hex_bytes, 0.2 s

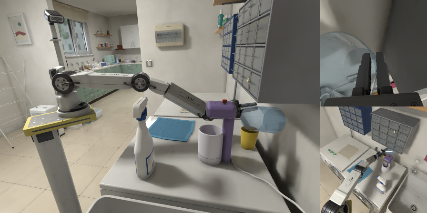R 356 234 604, 76 -33 -56, -25 -94 23, 7. Camera 424, -2 33 94, 100 5 0

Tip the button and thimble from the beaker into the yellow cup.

82C8077CE78581F796FFF
